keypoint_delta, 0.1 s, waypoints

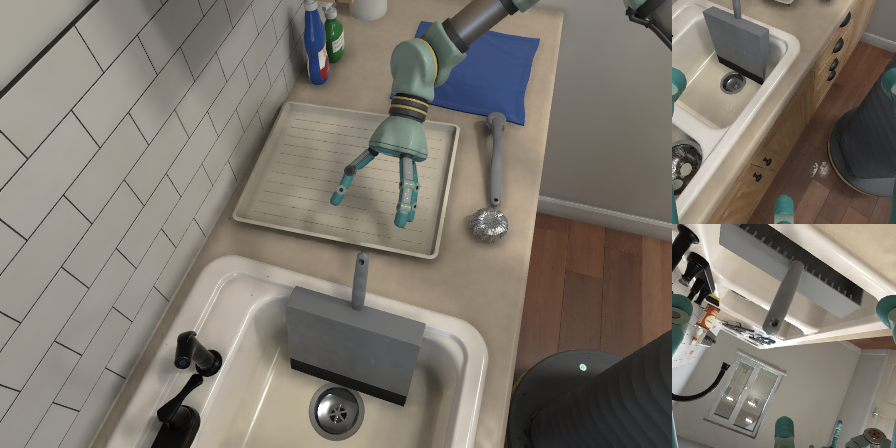R 29 620 416, -29 60 -75, 94 3 -34, 141, tips 0 -78 147, 67 40 147, -68 40 147. L 277 483 -107, -26 64 72, 80 -28 53, 142, tips 0 82 147, 71 -41 147, -71 -41 147. Camera 801, -6 84 53, 100 7 0

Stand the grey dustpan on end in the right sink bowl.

R501490506498504502506502500t500495499i503502500m497502500 L500500501499501499499500499
